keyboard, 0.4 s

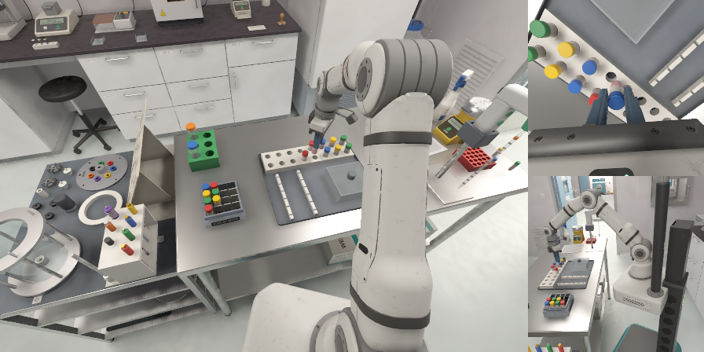R 192 588 628, 0 100 0, -52 0 -85, 21. Base. Head 13 51. Camera 700, 0 78 63, 100 0 0

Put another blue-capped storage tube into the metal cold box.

> a68 r15 s50 x5
